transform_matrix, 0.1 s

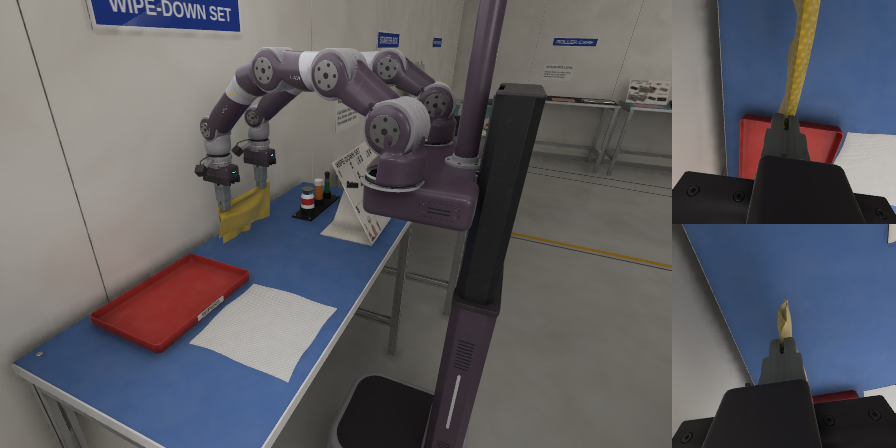R 578 -72 173, 0 1 -100, -100 4 0, 2. L 579 115 171, 1 0 -100, -100 5 -1, 3. Base. Camera -126 901 608, 36 -82 -44, -91 -41 2
right matrix: -0.041 -0.999 0.003 0.578 -0.999 0.041 0.006 -0.072 -0.006 -0.003 -1.000 0.173; gripper: 0.002
left matrix: -0.046 -0.999 0.008 0.579 -0.999 0.046 -0.002 0.115 0.001 -0.008 -1.000 0.171; gripper: 0.003
base: 0.000 0.000 0.000

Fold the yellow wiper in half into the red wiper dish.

right matrix: -0.041 -0.999 0.002 0.578 -0.999 0.041 0.005 -0.072 -0.005 -0.002 -1.000 0.173; gripper: 0.000
left matrix: -0.046 -0.999 0.009 0.579 -0.999 0.046 -0.001 0.115 0.001 -0.009 -1.000 0.170; gripper: 0.006
